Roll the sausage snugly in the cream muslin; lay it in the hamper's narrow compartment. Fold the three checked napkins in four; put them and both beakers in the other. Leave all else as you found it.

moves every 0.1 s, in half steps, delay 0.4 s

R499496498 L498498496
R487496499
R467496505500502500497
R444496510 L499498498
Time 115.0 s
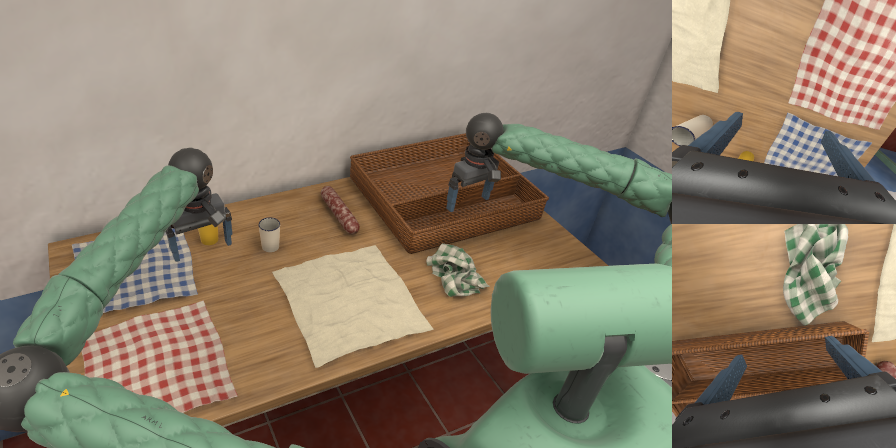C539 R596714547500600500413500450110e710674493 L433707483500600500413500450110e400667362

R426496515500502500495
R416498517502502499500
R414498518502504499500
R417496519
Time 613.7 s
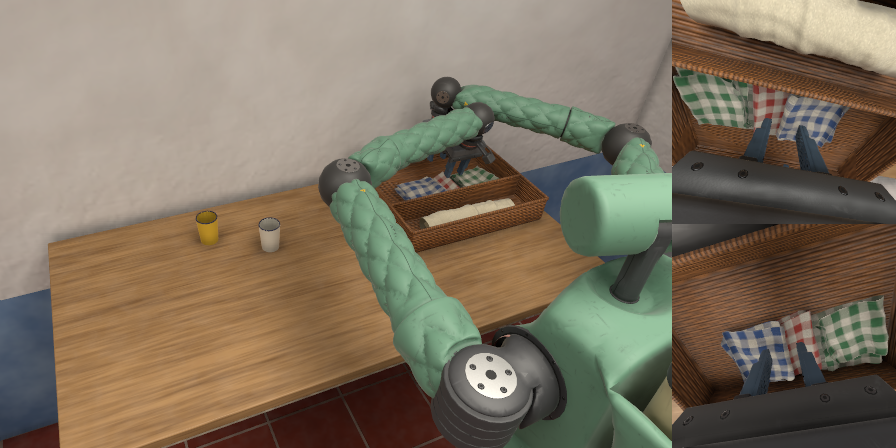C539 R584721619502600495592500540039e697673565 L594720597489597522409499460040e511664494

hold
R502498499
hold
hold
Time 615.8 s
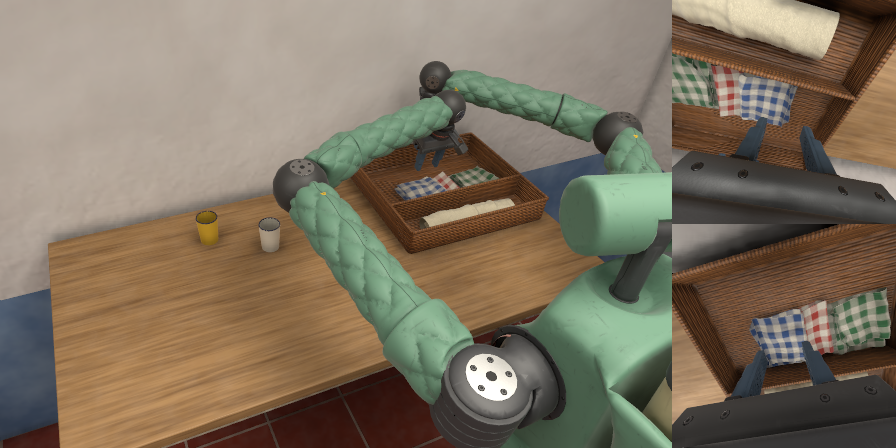C539 R573711613501600496592501540049e689667566 L568710583490597522410500457052e486659479

R462496475501500502500 L427498459e451508455
R458496472503500501504 L422496458499498498503e451512453
R455496469502498499500 L419496460499498498500e452514453
R451496464500498500503 L416496459497496499500e453514450
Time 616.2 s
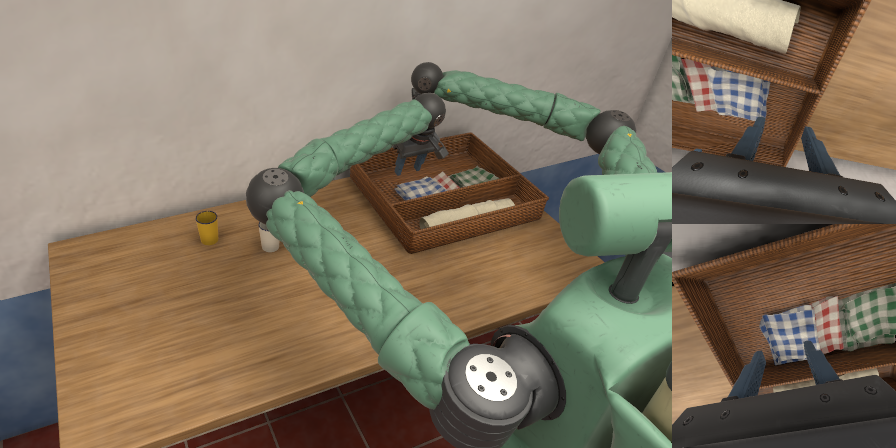C539 R567710609501600496592500540054e684667566 L554709575489597521410499456056e475660470

R448498463 L414498460e455514447
R445496462501498502500 L413498462498498501504e456514447
R445496460 L411496463500496500500e458516446
R442496459500498500504 L411496463499496498500e460518445
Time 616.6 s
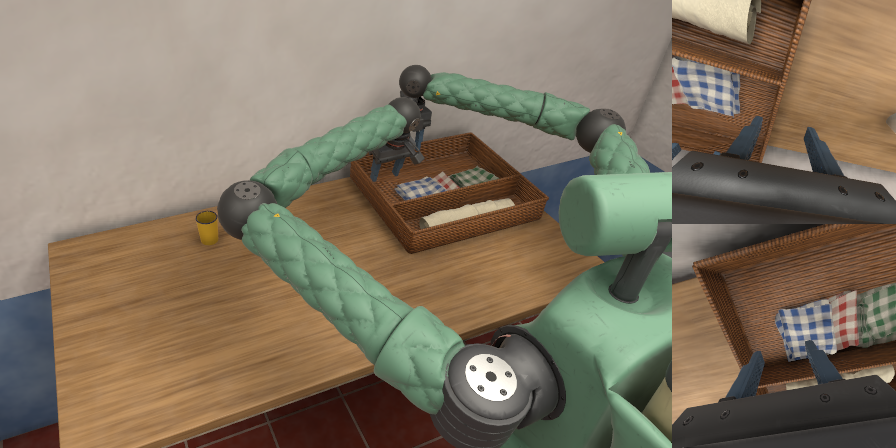C539 R557710603501600497591500541061e677666567 L536709567489597520411500454059e463660457

R439496456 L411498463497498499500e466512449
R439496456 L412498465497498499505
R439498456503498501500 L411496467498496501500
R439496456503498501505 L412496469
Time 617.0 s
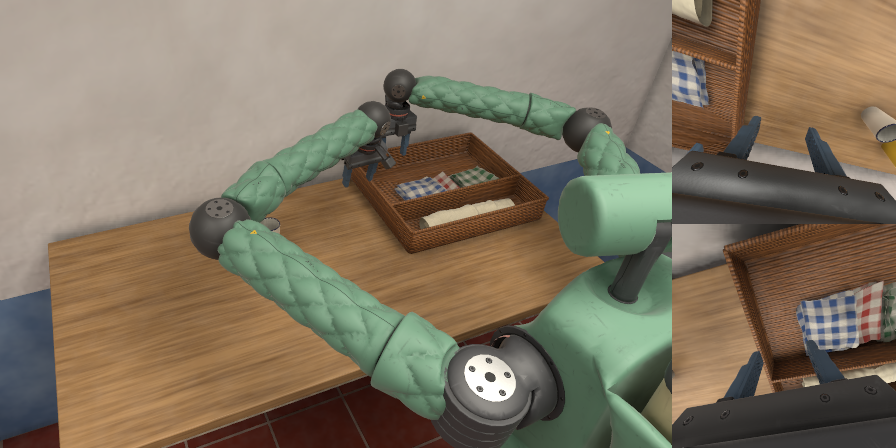C539 R545710596501600497591501542065e668666567 L517709559489598519412500452063e452662444

R438496454 L414498470500498500500e477510455
R438498454e431502489 L412498471500496500505
R439498452501498502500 L411496474
R436496449501496502505 L408498477498498501500
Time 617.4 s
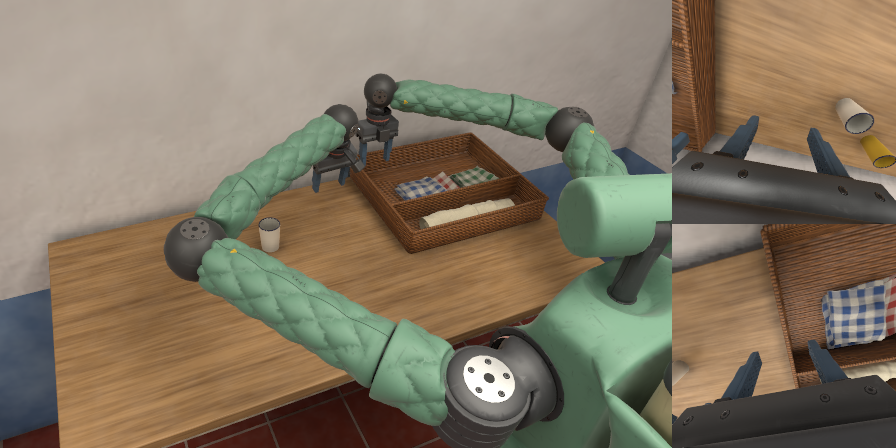C539 R532710587501600498590500543070e656666566 L498709553489598518413499451068e445663431

R432500446 L405502480497496499500
R430500446500498500503 L405500485500496500505
R430502445 L403500486500496500500
R429502443501498502500 L406500487e494510485
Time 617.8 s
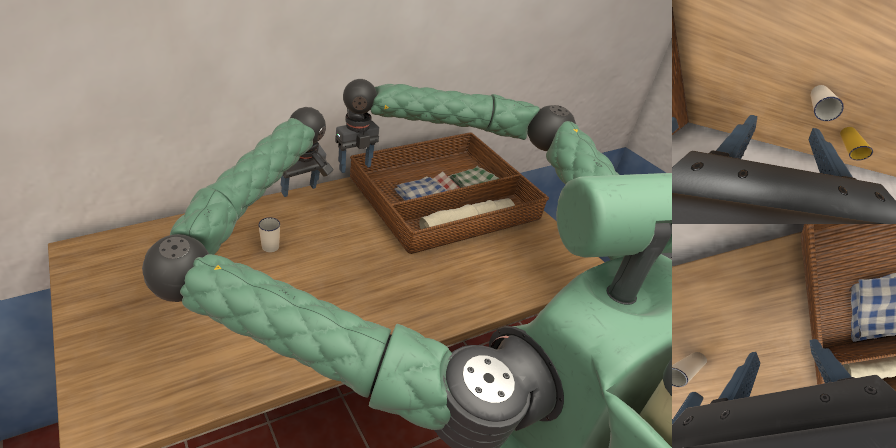C539 R517710576500600499590500544075e643664564 L478709548489598517414499449073e440664419

R434502445503496501500 L413500488500498500500e496506491
R438500448503498501505 L421498491501496502505e498508494
R440500449501498502500 L428500493498496501500e500512500
R444502454 L435502494498496501500e501514508
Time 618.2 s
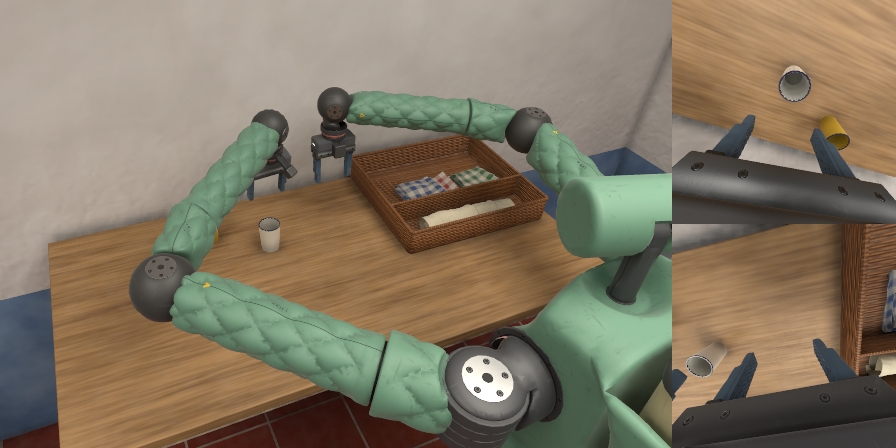C539 R501711565500600499589500545078e628665560 L456711545490598516415500447078e437666412

R450506458501498502500 L446504494e501512508
R454504461501498502503 L455504495500498500503
R457506464 L459506495
R458506465 L459508495
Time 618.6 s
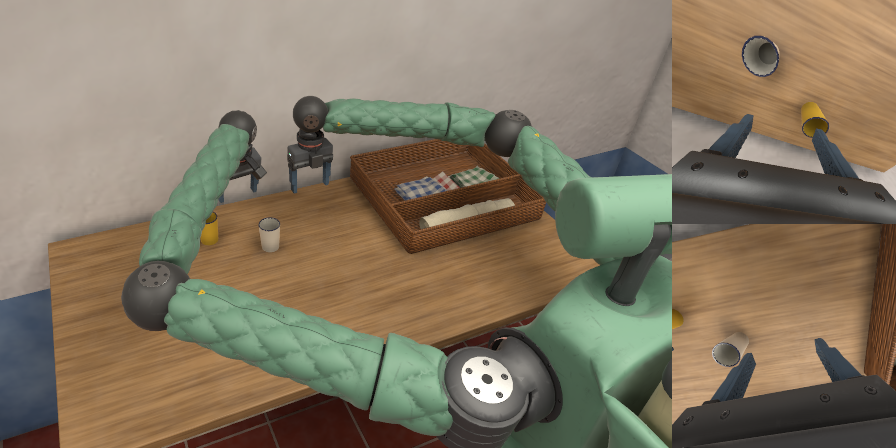C539 R487712554500600500588500547083e614665555 L439712543490598515417500445083e436667409

R460510467500498500500 L461510494
R462512466 L465512495498498501503
R466514469 L471514497
R467514472501500502503 L476514499
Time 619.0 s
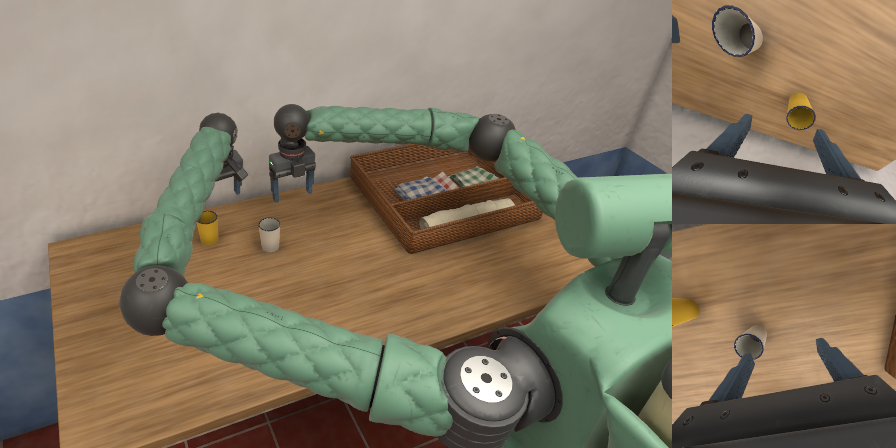C539 R477714546500600500588501548086e604665550 L429714543490598515417500444086e435668407

R473512476 L480514499
R478510477500498500504 L487512499500500500500
R485508485 L493508499
R489506489 L497504499e505506522
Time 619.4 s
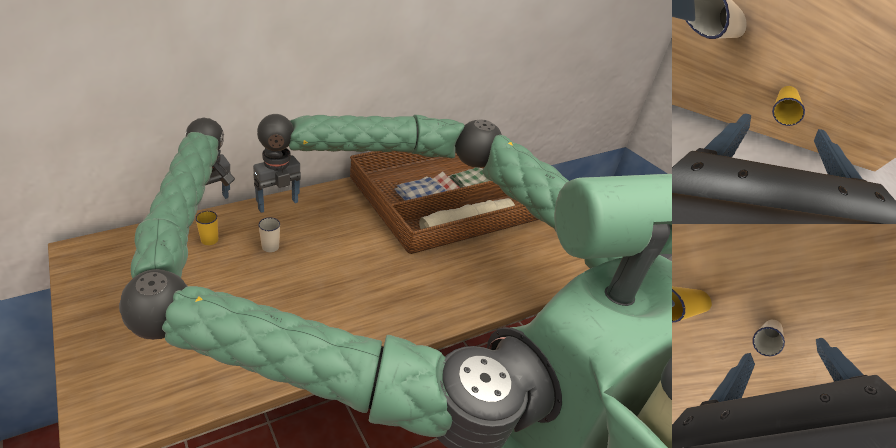C539 R468718540500600500587500548086e596667545 L422718542490598514418500443089e435670407

L500502500
hold
R504496498
hold
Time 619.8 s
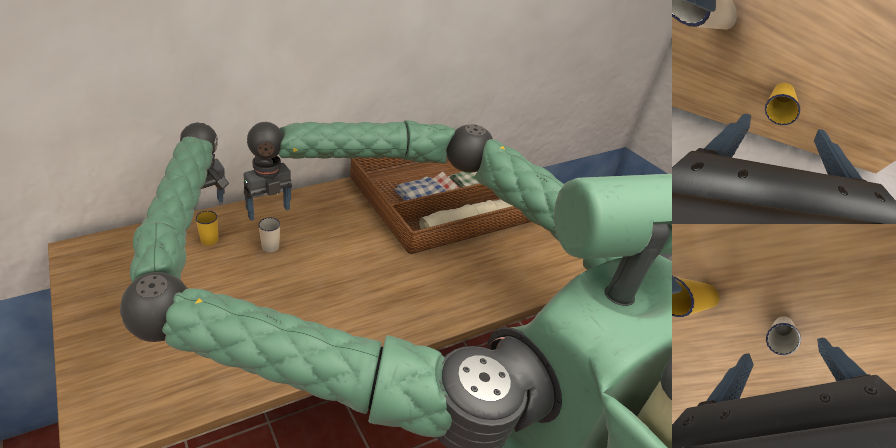C539 R464721537500600500587500549090e591668542 L419720542490599514418500443089e435671408

hold
hold
R504496500 L504496500
R508496503 L507496501
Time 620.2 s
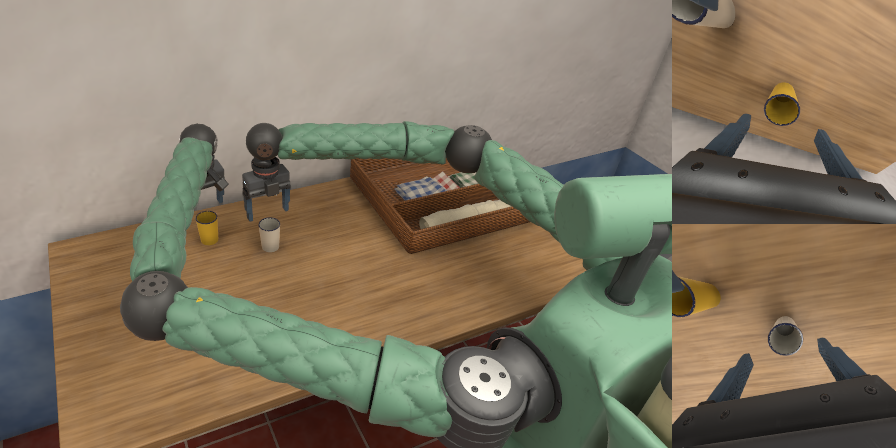C539 R464721536500600500587500549090e591668542 L419721542490598514418500443089e435671408

L507496501
hold
hold
R503510497 L504508505
R504524498 L506522510
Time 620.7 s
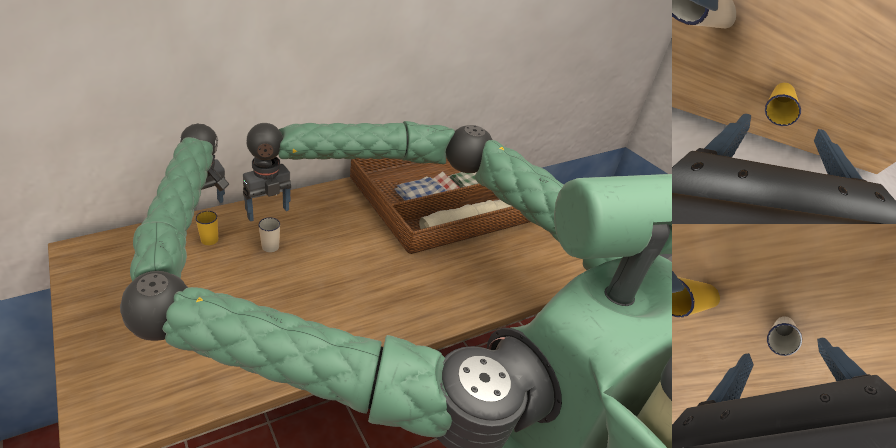C539 R464721537500600500587500549090e592668542 L420721543490598514418500443089e435671408

R502538499 L506536508
R502542499500500500497 L505542502
R502548499 L504546498
R504548498501500502497 L503546497500500500497e504526516
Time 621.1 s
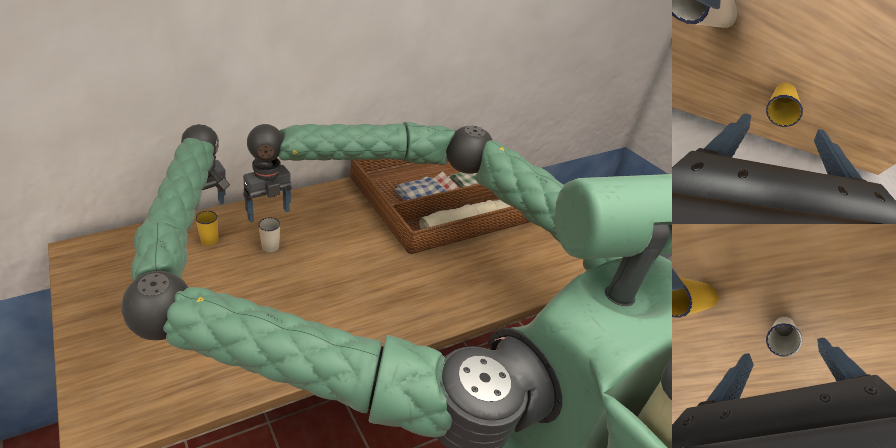C539 R464724537500600500587500549090e592670543 L420723544490598514418500443089e435672409

R504542498 L504540498e504522520
R504532498500500500497 L504532498e505518517
R504522498 L502524499e506518519
R502514499 L502514499500500500497e506516519
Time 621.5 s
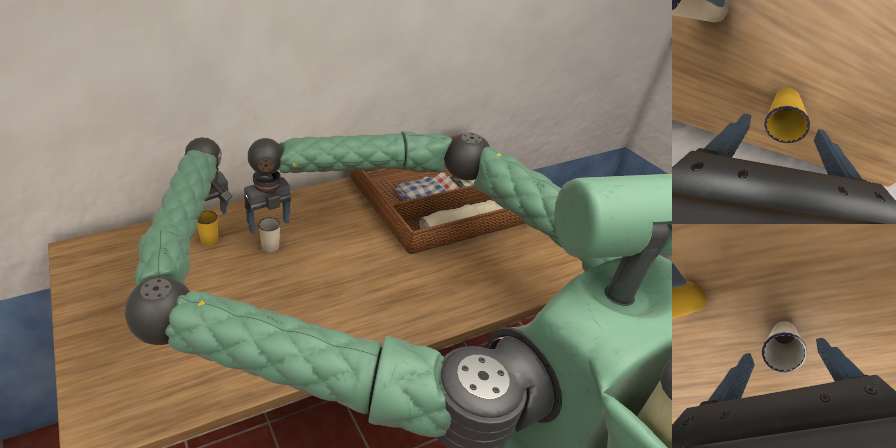C539 R464734537500600500587500549084e592675543 L420734544490599514418500443089e435676409

R502506499 Le506514519
R504500498 L504498498500500500497
R504496498500500500497
L502496499500500500497
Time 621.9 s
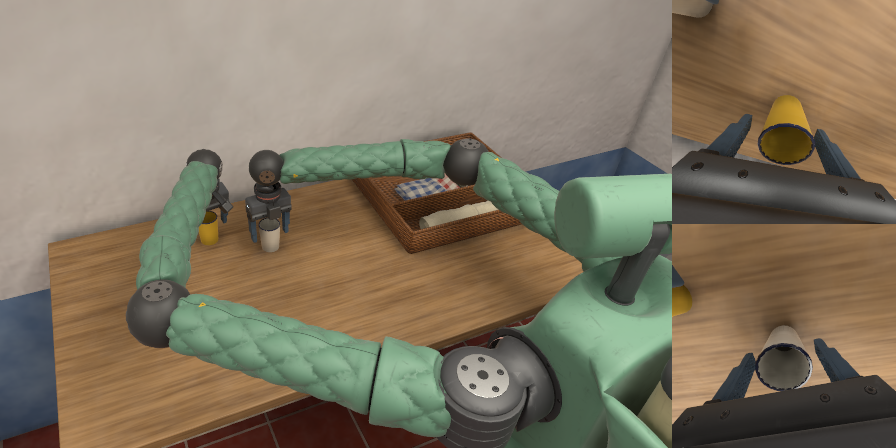C539 R464740537500600500587500549081e592679543 L420740544490599514418500443083e435678409

R502496499501500502497
L502496499500500500497
R504496498500500500497
R504496498 L504496498501500502497
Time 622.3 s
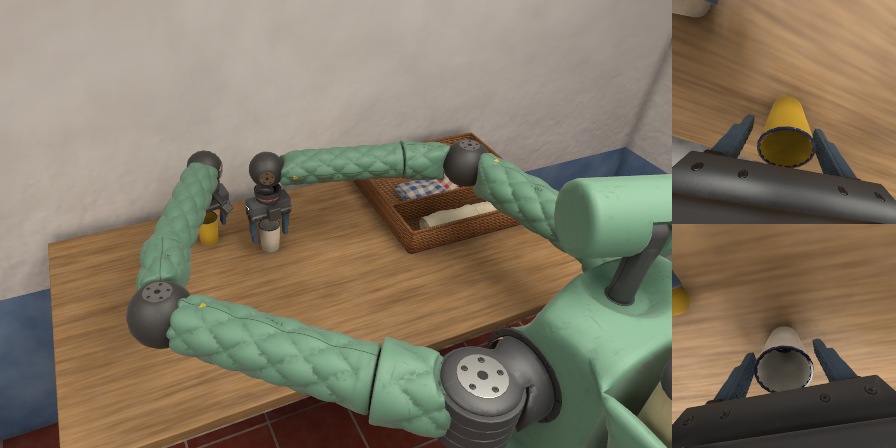C539 R464741537500600500587500549078e591679543 L420740544490599514418500443077e435678409

R504496498500500500497
L504496498500500500497
R502498499500500500497
L503496501500500500497
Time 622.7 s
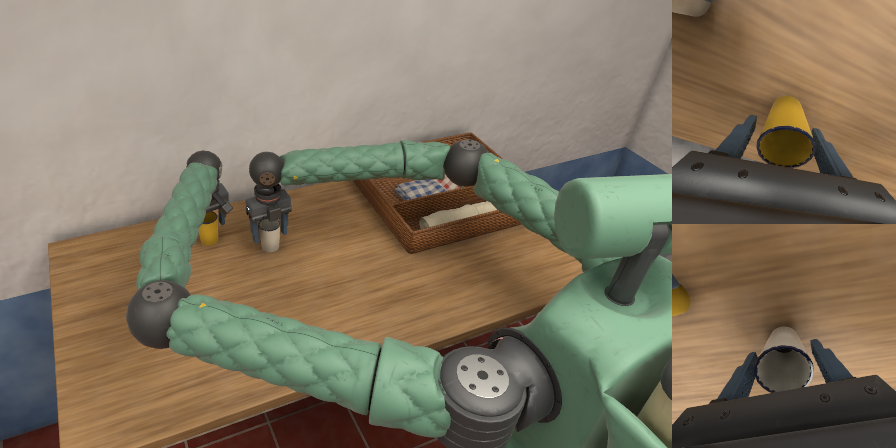C539 R464741537500600500587500549072e592679543 L420741544490599514418500443071e435678409

R502496499500500500497
L502496499500500500497
R504496498500500500497
L504496498500500500497
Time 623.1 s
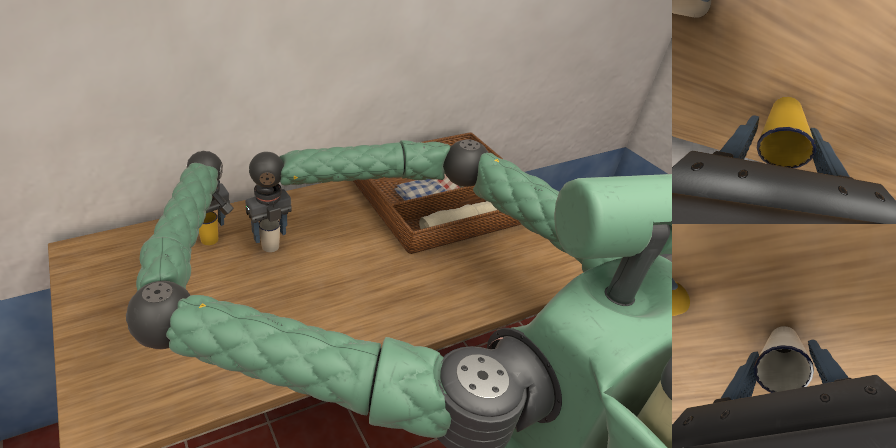C539 R464741537500600500587500549066e591679543 L420741544490599514418500443065e435678409

R504496498500500500497
L502496499500500500497
R502496499501500502497
L502496499500500500497
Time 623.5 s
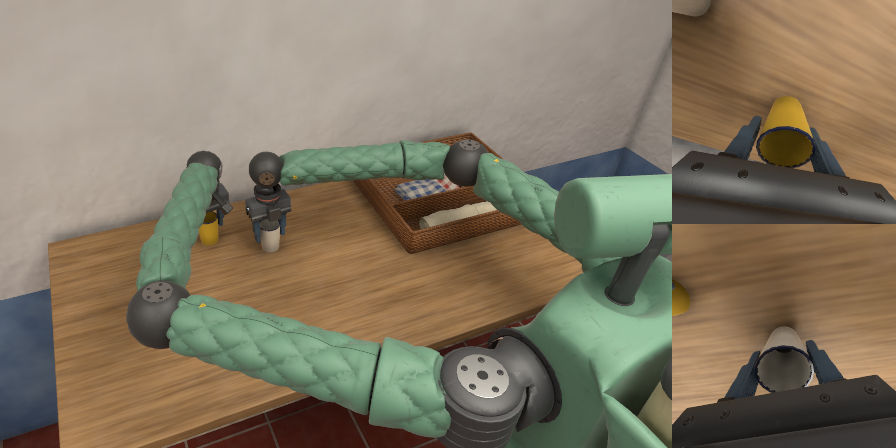C539 R464741537500600500587500549060e591679543 L420741544490599514418500443059e435678409

hold
hold
hold
hold
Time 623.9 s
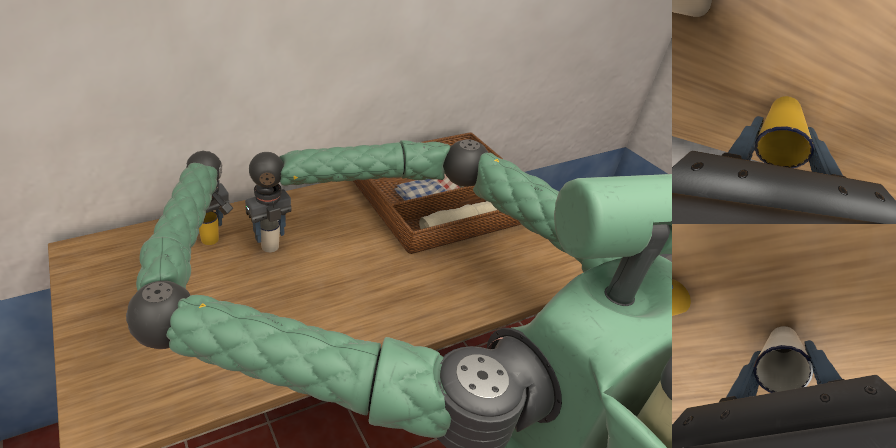C539 R464741537499600500587500549057e592679543 L420741544490599514418500443056e435678410

R504486498 L504484498
R504474500 L504472498
R504458500 L504458498
R506452500 L504450498
R508448503 L504448500
R511450506 L505450502
R517448510500502500500 L510448503
